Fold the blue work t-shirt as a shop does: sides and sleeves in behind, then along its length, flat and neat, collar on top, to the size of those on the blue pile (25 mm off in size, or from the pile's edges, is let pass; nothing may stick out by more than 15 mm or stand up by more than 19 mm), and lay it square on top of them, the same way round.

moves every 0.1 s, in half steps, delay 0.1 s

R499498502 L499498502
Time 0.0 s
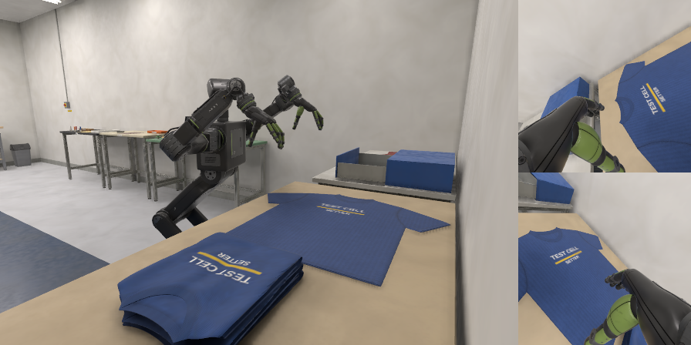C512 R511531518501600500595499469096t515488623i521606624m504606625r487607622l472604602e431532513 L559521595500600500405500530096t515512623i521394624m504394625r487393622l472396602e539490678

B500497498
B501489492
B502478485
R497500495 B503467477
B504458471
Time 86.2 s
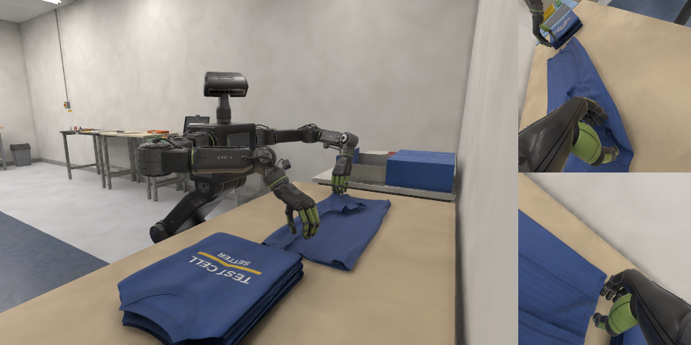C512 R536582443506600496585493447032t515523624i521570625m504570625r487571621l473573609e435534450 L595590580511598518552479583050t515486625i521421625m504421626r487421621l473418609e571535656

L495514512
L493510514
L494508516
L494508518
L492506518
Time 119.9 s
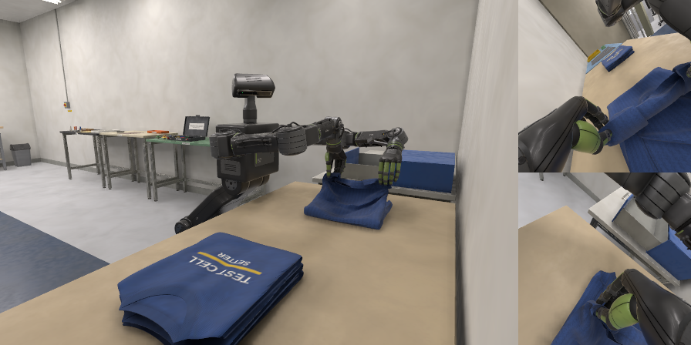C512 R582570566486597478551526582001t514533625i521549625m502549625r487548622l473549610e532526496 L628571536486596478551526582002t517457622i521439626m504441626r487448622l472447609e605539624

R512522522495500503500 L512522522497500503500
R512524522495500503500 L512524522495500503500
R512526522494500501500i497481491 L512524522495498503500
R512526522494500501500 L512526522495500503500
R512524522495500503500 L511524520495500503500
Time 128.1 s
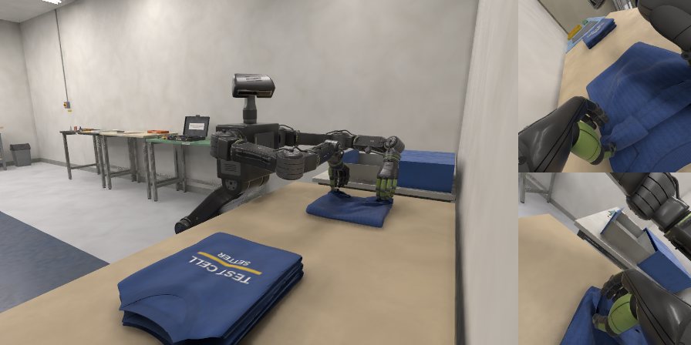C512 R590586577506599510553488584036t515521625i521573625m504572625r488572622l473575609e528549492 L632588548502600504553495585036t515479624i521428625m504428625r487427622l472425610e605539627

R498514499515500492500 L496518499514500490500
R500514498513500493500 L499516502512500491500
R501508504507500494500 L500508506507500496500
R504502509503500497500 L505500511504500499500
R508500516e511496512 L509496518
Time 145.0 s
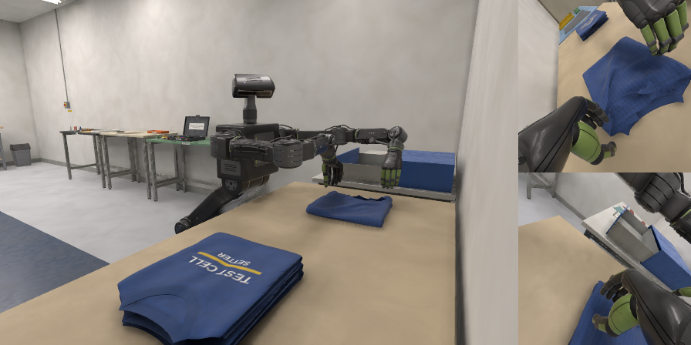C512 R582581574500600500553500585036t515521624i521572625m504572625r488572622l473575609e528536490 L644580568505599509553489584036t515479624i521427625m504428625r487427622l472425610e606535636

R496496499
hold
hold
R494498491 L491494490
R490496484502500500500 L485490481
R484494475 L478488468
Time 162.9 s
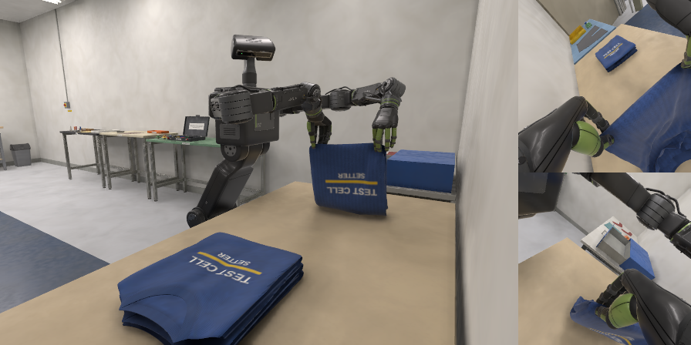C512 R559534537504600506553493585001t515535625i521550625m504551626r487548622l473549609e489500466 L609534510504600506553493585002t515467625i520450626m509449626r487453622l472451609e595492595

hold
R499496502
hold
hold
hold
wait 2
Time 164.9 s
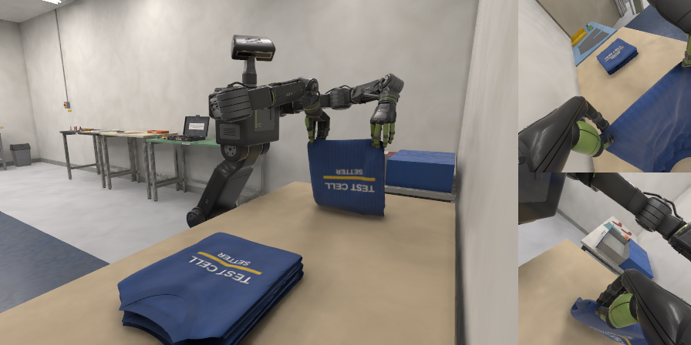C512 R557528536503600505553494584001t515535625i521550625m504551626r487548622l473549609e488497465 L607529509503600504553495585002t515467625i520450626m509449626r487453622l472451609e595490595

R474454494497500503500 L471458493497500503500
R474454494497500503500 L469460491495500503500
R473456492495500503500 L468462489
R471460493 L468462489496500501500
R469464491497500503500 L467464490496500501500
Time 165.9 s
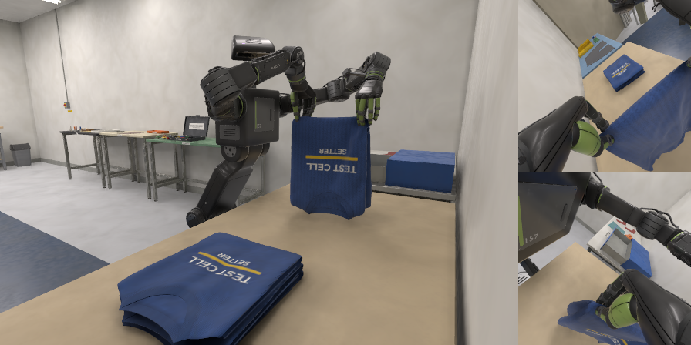C512 R540506529499600498553502585001t516535625i521550625m504551626r487547622l473549609e476485464 L588509500499600498553502585002t515467625i520450626m509449626r487453622l472451609e590480591

R461470485 L461472483497500503500
R461470483497500503500 L460472481
R460472481 L458474480496500501500e478478479
R460474481 L456476480e477476481
R463478484496500501500 L461480483498500500500e477482483
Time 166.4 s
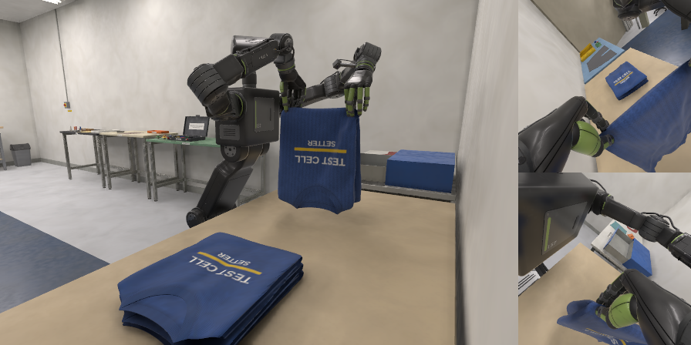C512 R529499524497600496553505584000t516535625i521550625m504551626r487547622l473549609e467484464 L577502494498600495553505584002t515467625i520450626m509449626r487453622l472451609e585474587

R468482487 L468484487499500502500
R477486491 L475488492
R484490494499500502500 L484492494498498500500
R491494498 L491494498
L497496503498500500500
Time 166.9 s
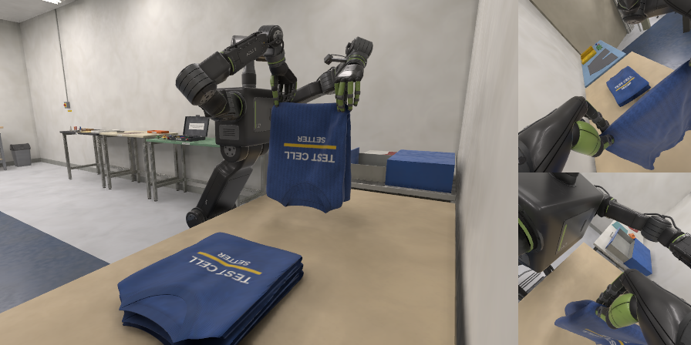C512 R522495520496600494553507584000t516535625i521550625m504551626r487547622l473549609e462484464 L570499490497600494553507585002t515467625i520450626m509449626r487452622l472451609e582472584

R499496504
hold
hold
hold
hold
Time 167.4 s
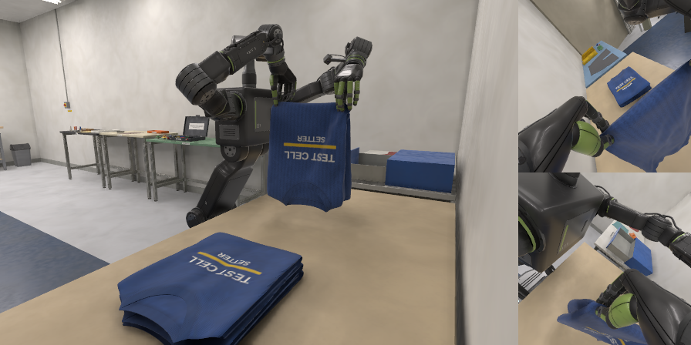C512 R522495520496600494553507584000t516535625i521550625m504551626r487547622l473549609e462484464 L570499490496600493553507585002t515467625i520450626m509449626r487452622l472451609e582473585

hold
hold
hold
hold
hold
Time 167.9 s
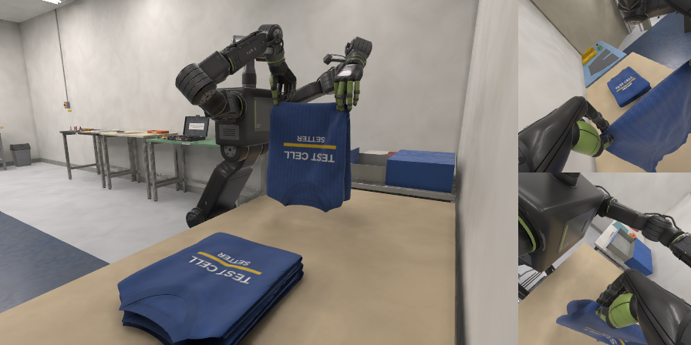C512 R522495520496600494553507584000t516535625i521550625m504551626r487547622l473549609e462484464 L570499490496600494553507585002t515467625i520450626m509449626r487452622l472451609e582473585

hold
hold
hold
hold
hold
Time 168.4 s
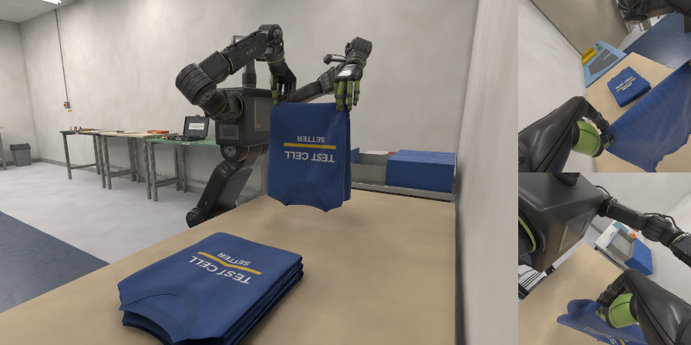C512 R522495520496600494553507584000t516535625i521550625m504551626r487547622l473549609e462484464 L570499490496600494553507585002t515467625i520450626m509449626r487452622l472451609e582473585

hold
B500499500
B500496500
B500491500
B500486500
B501481500
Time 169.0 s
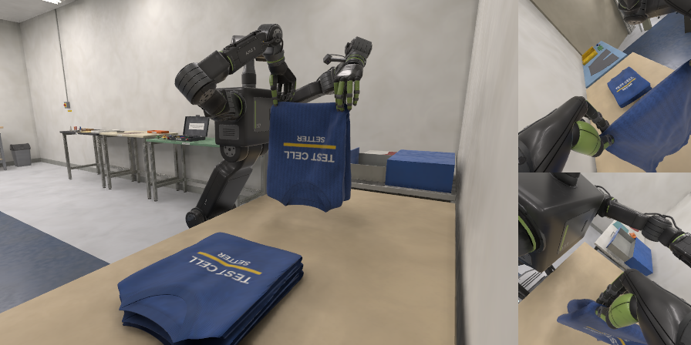C512 R521495518496600494553508584000t516535625i521550625m504551626r487547622l473549609e460484461 L569499488496600493553508585002t515467625i520450626m509449626r487452622l472451609e580473581

B501476500
B501472501
B500468501
B500465500
B501461500
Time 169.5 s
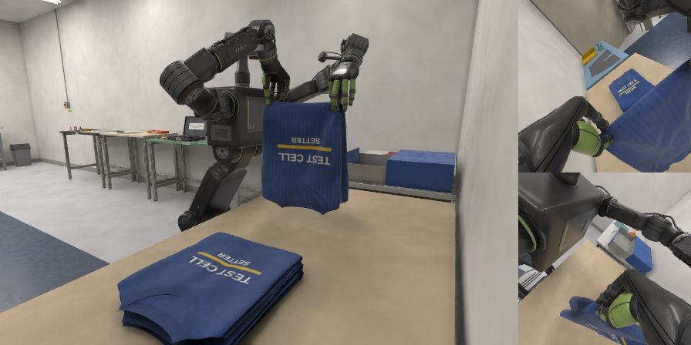C512 R513495505496600494553507584000t516535625i521550625m504551626r487547622l473549609e452484447 L561499475496600494553507585002t515467625i520450626m509449626r487452622l472451609e572473568

B501458500
B501454500
B501451500
B501448501
B501447500
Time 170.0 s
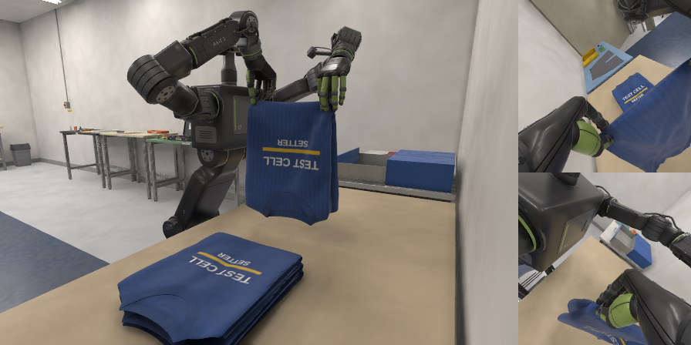C512 R500495484496600494553507584000t516535625i521550625m504551626r487547622l473549609e439484425 L548499454496600494553507585002t515467625i520450626m509449626r487452622l472451609e559473546

B501444500
B501443500
B502442501
B502441501
B501440500
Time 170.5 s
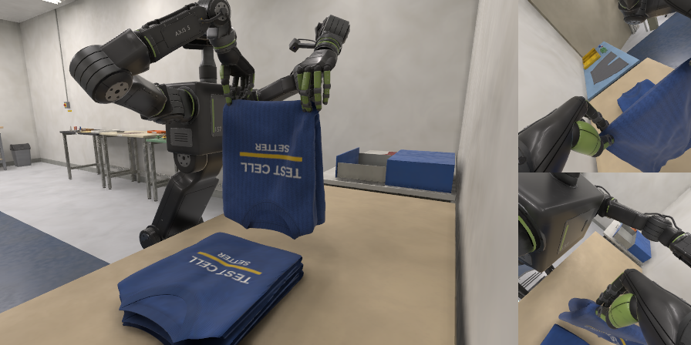C512 R484495457496600494553507585000t516535625i521550625m504551626r487547622l473549609e423484398 L532499427497600494552507585002t515467625i520450626m509449626r487452622l472451609e543473519

B501439500
B501440500
B501441501
B501442501
B502443501
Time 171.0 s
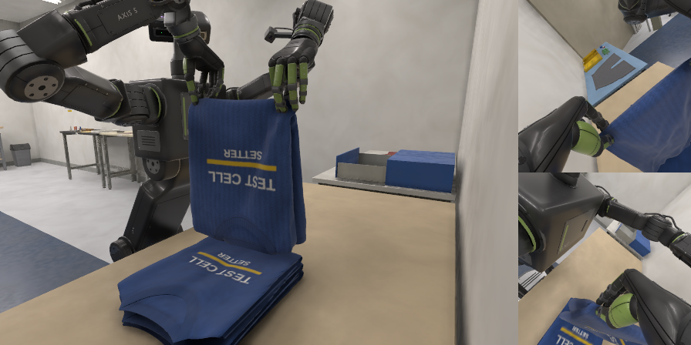C512 R469495431496600494553507585000t516535625i521550625m504551626r487547622l473549609e409484375 L517499401497600494552507585002t515467625i520450626m509449626r487452622l472451609e529473496

B501446500
B501448500
B501450500
B501452500
B501455500
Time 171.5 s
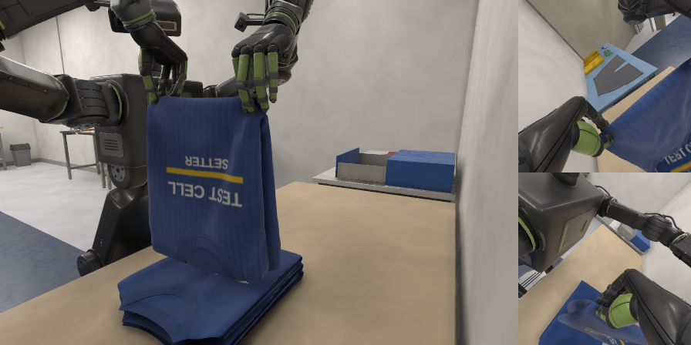C512 R454495405496600494553507585000t516535625i521550625m504551626r487547622l473549609e395484350 L502499376496600494552507585002t515467625i520450626m509449626r487452622l472451609e514473471

B501459500
B501463500
B501467501
B501471501
B500475500
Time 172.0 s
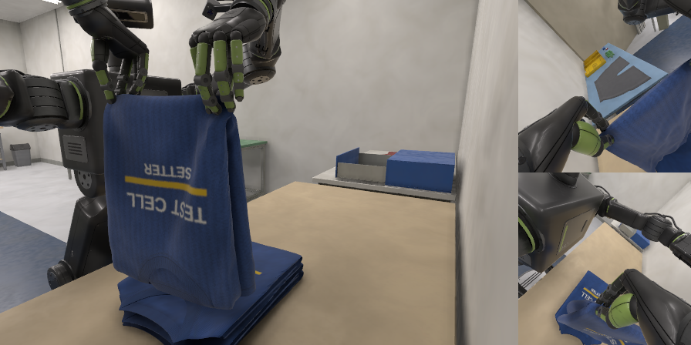C512 R442495385496600494553507585000t516535625i521550625m504551626r487547622l473549609e383484328 L490499356497600494552507585002t515467625i520450626m509449626r487452622l472451609e501473450

B500480500
B500484500
B500489500
B500493500
hold
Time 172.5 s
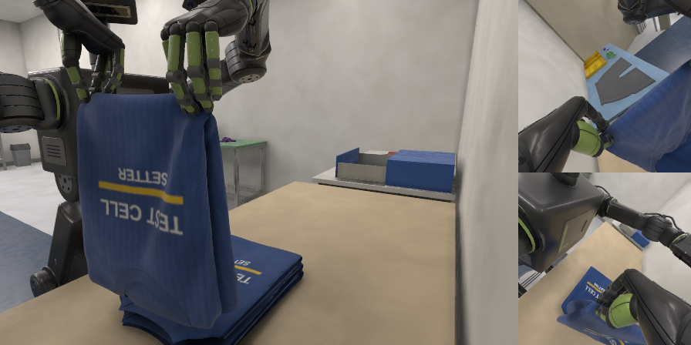C512 R437495377496600494553507585000t516535625i521550625m504551626r487547622l473549609e378484321 L485499348497600494552507585002t515467625i520450626m509449626r487452622l472451609e497473443

hold
hold
hold
hold
hold
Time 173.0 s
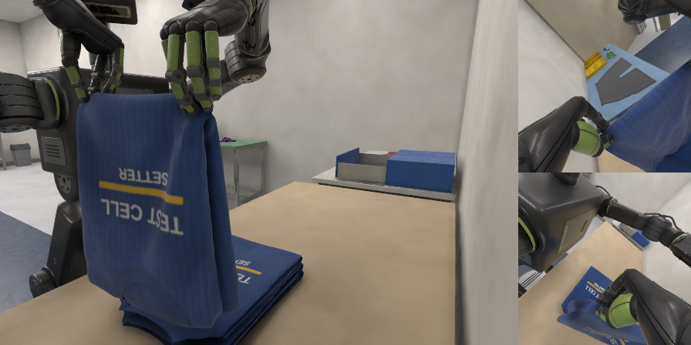C512 R438495377496600494552507585000t516535625i521550625m504551626r487547622l473549609e378484321 L486499348496600493552508585002t515467625i520450626m509449626r487452622l472451609e497473442

hold
hold
hold
hold
hold
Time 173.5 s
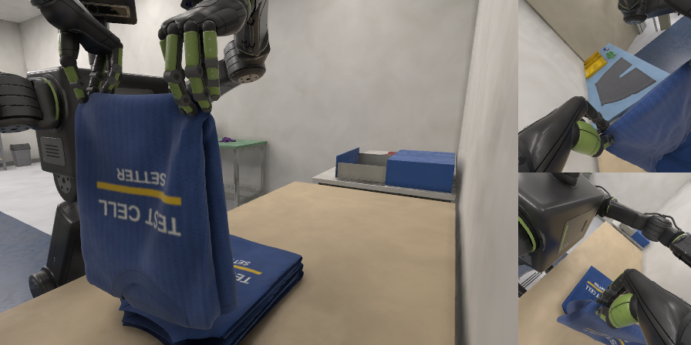C512 R437495377496600494553507585000t516535625i521550625m504551626r487547622l473549609e378484321 L485499348496600494552507585002t515467625i520450626m509449626r487452622l472451609e497473442

hold
hold
hold
hold
hold
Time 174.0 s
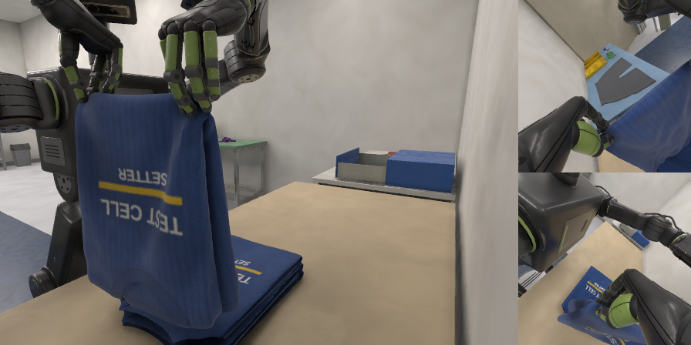C512 R437495377496600494553507585000t516535625i521550625m504551626r487547622l473549609e378484321 L485499348496600494552507585002t515467625i520450626m509449626r487452622l472451609e497473442

hold
hold
hold
hold
hold
hold
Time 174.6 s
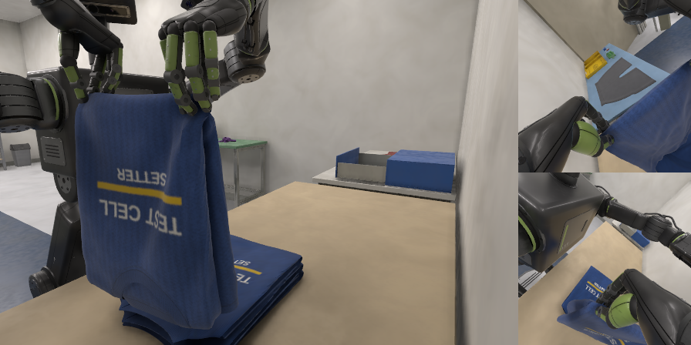C512 R437495377496600494553507585000t516535625i521550625m504551626r487547622l473549609e378484321 L485499348496600494552507585002t515467625i520450626m509449626r487452622l472451609e497473442

hold
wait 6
R496498499 L494498500
R490498494 L490498494
R484500487 L484498487
R480500484 L481500482
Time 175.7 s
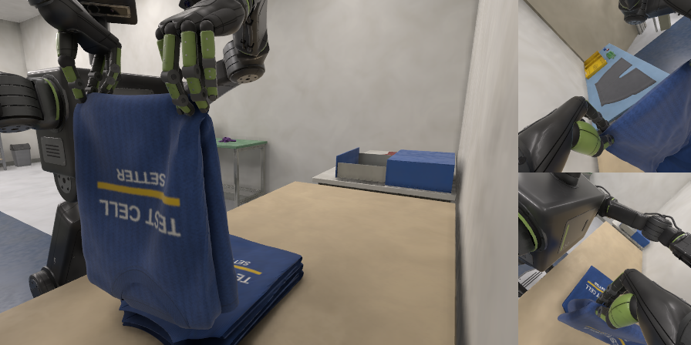C512 R436495376496600494553507585000t516535625i521550625m504551626r487547622l473549609e375485321 L484499346496600494552507585002t515467625i520450626m509449626r487452622l472451609e495473440

R477502481498500500500 L476502479498502500500
R479506481 L476506479
R481508482 L479508481
R482508486498500500500 L482510484498500500500
R485512489496500501500 L485512489
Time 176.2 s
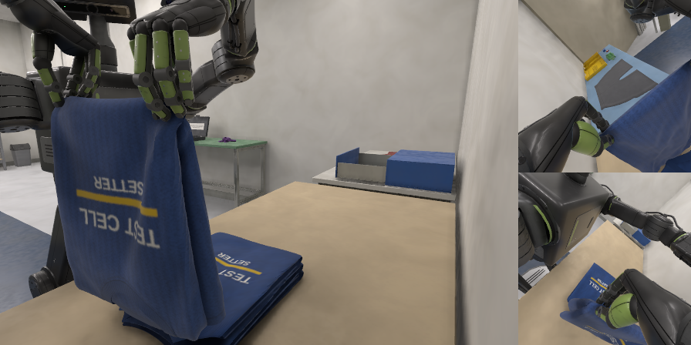C512 R430497370496600493553508585000t516535625i521550625m504551626r487547622l473549609e367488322 L478501340496600493553508585002t515467625i520450626m509449626r487452622l472451609e490474434

R488516493 L488514493497500503500
R490524494497500503500 L490522494
R490528494 L491528496497500503500
R493528496 L491530498
R494526500498500500500 L494526500498500500500
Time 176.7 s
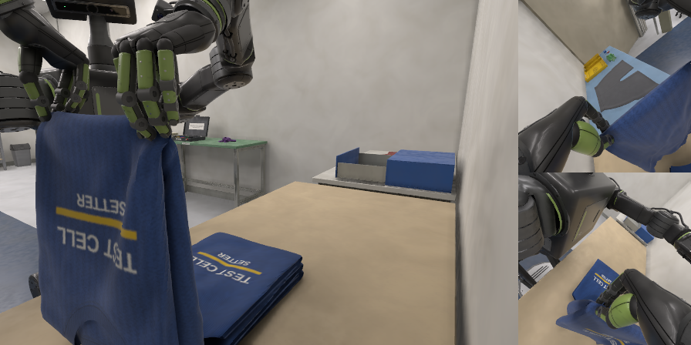C512 R428504366494599491553511584000t516535625i521550625m504551626r487547622l473549609e362491323 L475508337494599491553511584002t515467625i520450626m509449626r487452622l472451609e491478434

R497520503 L497520503498500500500
R499514502498500500500 L499514504
R499506504 L499506504498500500500
R499500504
hold
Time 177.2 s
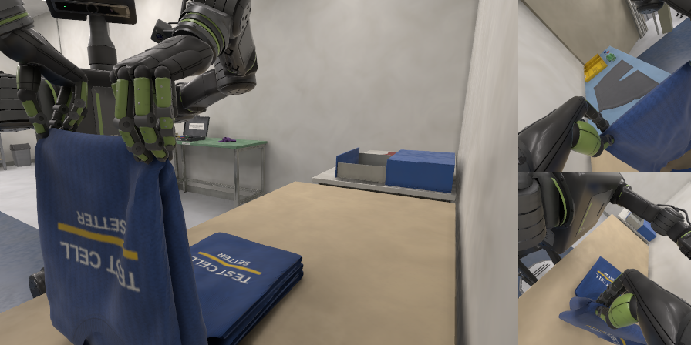C512 R427509366494599490552512584000t516535625i521550625m504551626r487547622l473549609e360492323 L475512336494599490553512584002t515467625i520450626m509449626r487452622l472451609e492481434

hold
hold
hold
hold
hold
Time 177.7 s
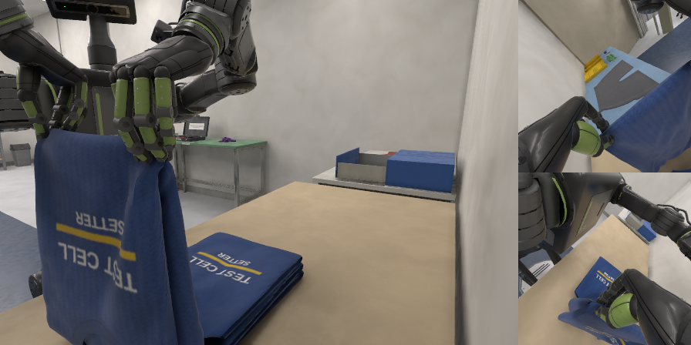C512 R427509366494599490552512584000t516535625i521550625m504551626r487547622l473549609e360492323 L475512336494599490553512584002t515467625i520450626m509449626r487452622l472451609e492481434

hold
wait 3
R503498512498500500500 L503498512
R509500518 L509500520498500500500
R515502527496500501500 L516502529
R519504534497500503500 L519504534497500503500
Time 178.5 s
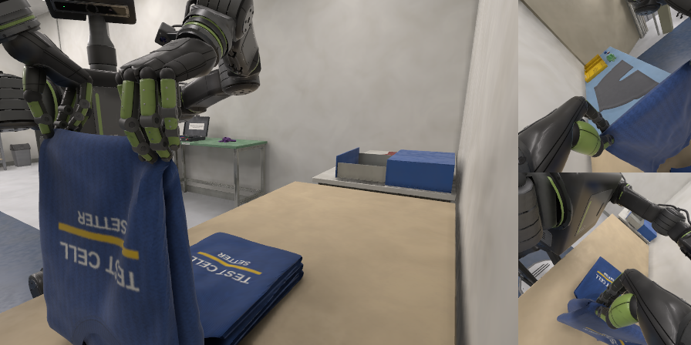C512 R428509368493599489553513584000t516535625i521550625m504551626r487547622l473549609e362492323 L476513338494599489553513584002t515467625i520450626m509449626r487452622l472451609e494481436

R520508540497500503500 L520508540495500503500
R523510544497500503500e544488493 L524510546495500503500
R524512546494500501500e550484496 L524512546497500503500
R521514544494500501500e550490496 L521516544497500503500
R520520540495500503500e549492496 L520518540495500503500
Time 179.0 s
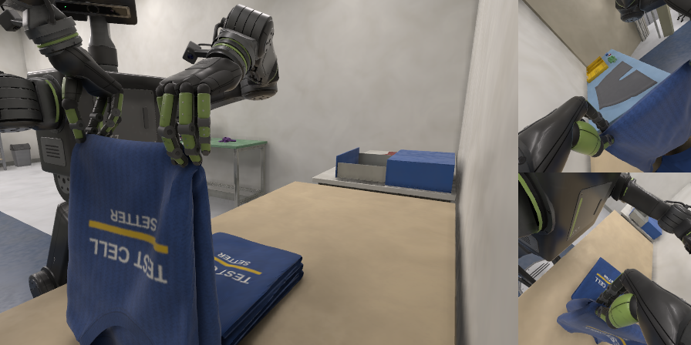C512 R435513380491598485552518584000t516535625i521550625m504551626r487547622l473549609e377488320 L483517350491598484552518583002t515467625i520450626m509449627r487452622l472451609e507484450

R520524538497500503500 L522522540495500503500
R520526538496500501500 L520526538497500503500
R520528538494500501500 L520528538497500503500
R519532536495500503500 L519530536497500503500
R519534536497500503500 L519532536497500503500
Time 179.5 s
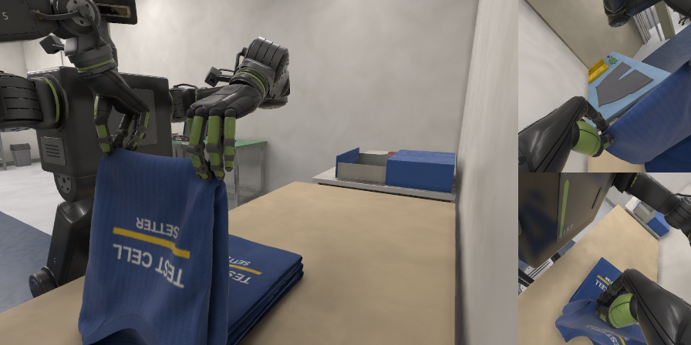C512 R441520388488597481551523583000t516535625i521550625m504551626r487547622l473549609e389487321 L489524358488597481551522583002t515467625i520449626m509449627r487452622l472451609e513489460

R517536537496500501500 L517536535495500503500
R517536535494500501500 L517536535495500503500
R517538535495500503500 L519536534495500503500
R519538536497500503500 L519536534497502503500
R519536534496500501500 L519536534497500503500
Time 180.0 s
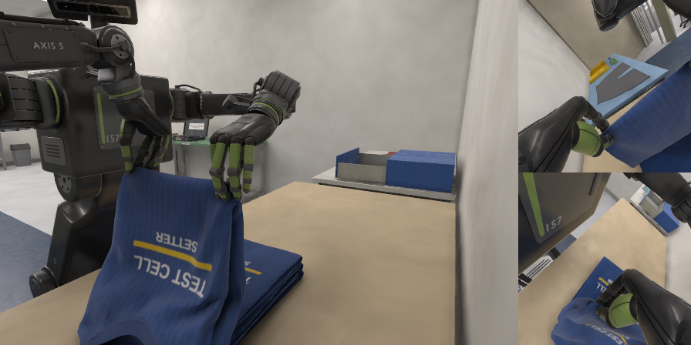C512 R446531397485596477551528582000t516535625i521550625m504551626r487547622l473549609e404489323 L494534367486596477551527582002t515467625i520449626m509449627r487452622l472451609e517498471

R517536535494500501500e552502518 L517536535495500503500
R517534535494500501500 L517534535495500503500
R519532534494500501500 L517532535495500503500
R519534534495500503500 L518532533495500503500
R519534534495500503500 L518532533495500503500
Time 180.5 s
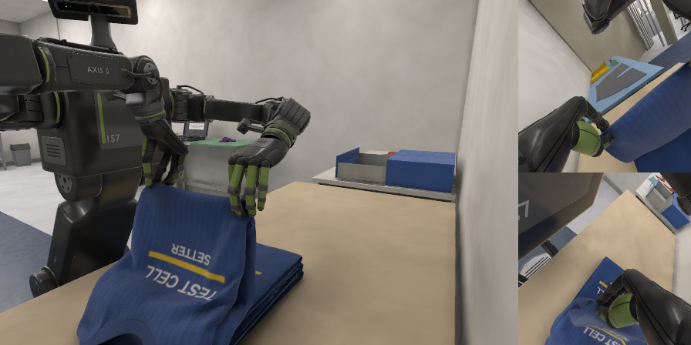C512 R453542407482594472550533580000t516535625i521550625m504551626r487547622l473549609e422491330 L500545377482594472550533580002t515467625i520449626m509449627r487452622l472451609e519508483

R516534533497500503500 L516532533495500503500
R516534533496500501500 L516532533495500503500
R516534533494500501500 L516532533495500503500
R516534533495500503500 L516532531495500503500
R518536533495500503500 L516534531495500503500
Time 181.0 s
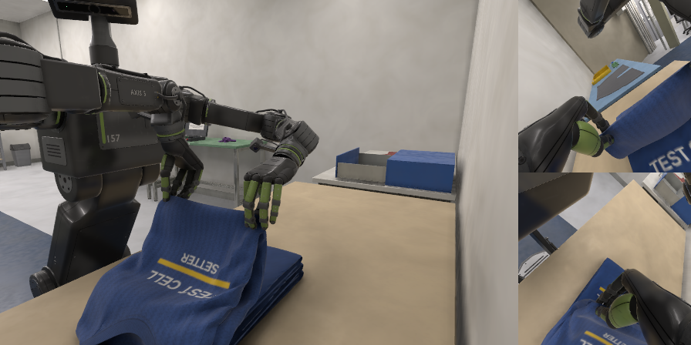C512 R458552416479592467549539578000t516535625i521550625m504551626r487547622l473549609e435495339 L505555385479592467549539578002t515467625i520449626m509449627r487452622l472451609e518517492

R518534533494500501500 L518534531495500503500
R516534533494500501500 L518534533495500503500
R516534533494500501500 L516532531495500503500
R516534533495500503500 L516532531497500503500
R518534531497500503500e528514538 L516530529495500503500
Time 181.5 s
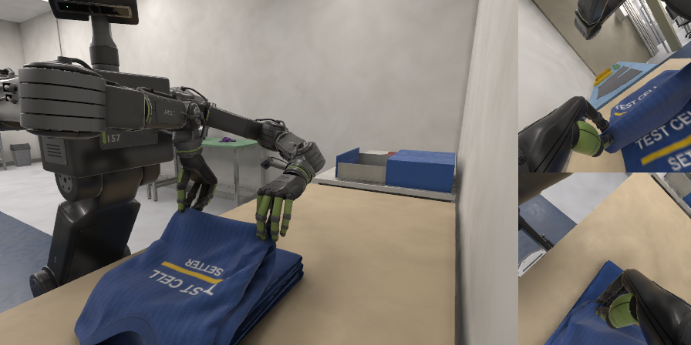C512 R463561424477590463548544576000t516535624i521550625m504551626r487547622l473549609e444499348 L510564393477590463547544576002t515467625i520449626m509449627r487452622l472451609e516523499

R518534531497500503500 L516530531495500503500
R516534533494500501500 L516530531495502503500
R516534533494500501500 L517530529495500503500
R518534533494500501500 L516530529495500503500
R519532534495498503500e519532545 L516530531495500503500
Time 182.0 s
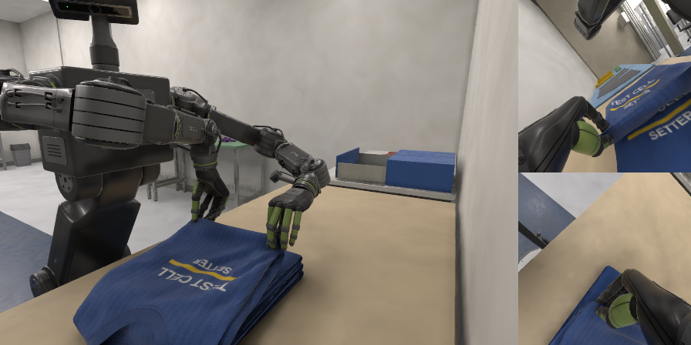C512 R468571433474587458546549574000t516535624i521550625m504550626r487547622l473549609e452504360 L515572401474587458546549574002t515467625i520449626m509449627r487452622l472451609e513529504

R519530534495498503500e513550542 L518528531495500503500
R519530534494500501500e509556543 L518526531494500501500
R519526534496500501500e507550546 L516522531494500501500
R516520533496500501500e504544542 L516518531497500503500
R514516530496500501500e501538539 L515512527
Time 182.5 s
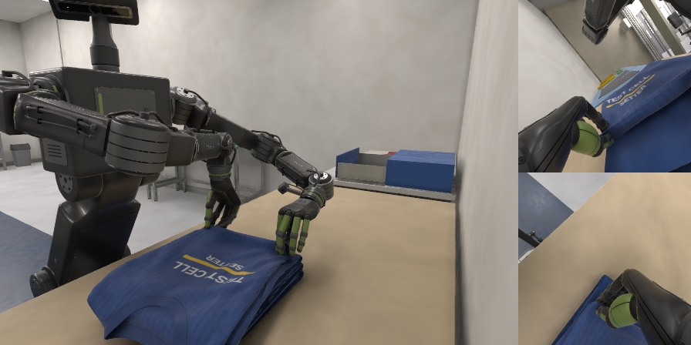C512 R474579442471584454544554571000t516536624i521550625m504550626r487547622l473549609e456516373 L521580410471584453544555571002t515467625i520449626m509449627r487452622l472451609e510534508

R510512522e499532531 L509510520499500502500
R508508515e497526521 L506506515
L502504508
R499498502500500500500
R498498500
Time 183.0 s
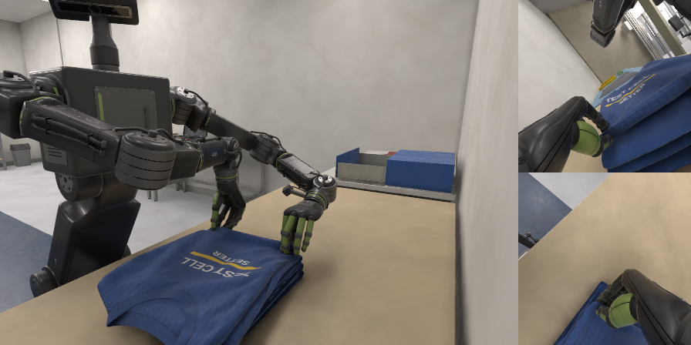C512 R477582446470583453544556570000t516536624i521550626m504550626r487547622l473549609e456524380 L523582414470583452543556570003t515467625i520449626m509449627r487452622l472451609e509535509

hold
hold
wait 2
R497500497
hold
hold
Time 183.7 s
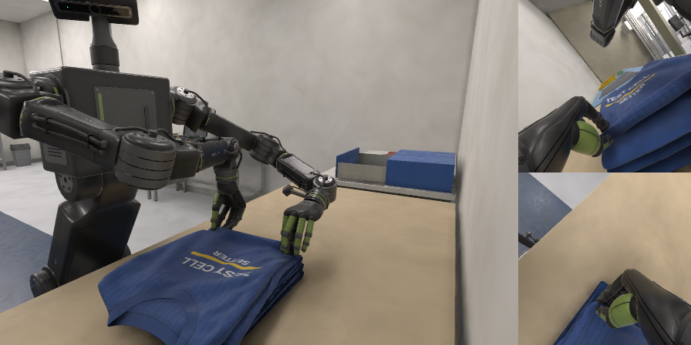C512 R477582446470583453544556570000t516536624i521550626m504550626r487547622l473549609e456524380 L523582414470583452544556570003t515467625i520449626m509449627r487452622l472451609e509535509

hold
R499498502 L500500502
R501500504e498512509 L501502504
R504502507e495520512 L504504507
R506502509e495520514 L507504511
R509502510e498516517 L509506512
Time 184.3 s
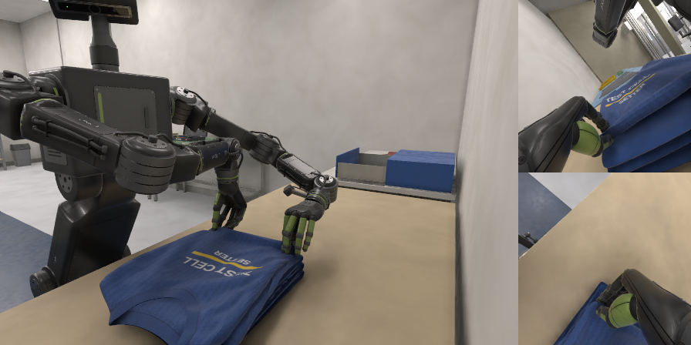C512 R478582447470583453544556570000t516536624i521550626m504550626r487547622l473549609e455526382 L524582415470583452544556570003t515467625i520449626m509449627r487452622l472451609e509535509

R509504512e499516519 L512506514
R512504514e497516519 L512506514
R512504514e497514521 L512508514
R509502512 L511508512
R506502509 L509508510
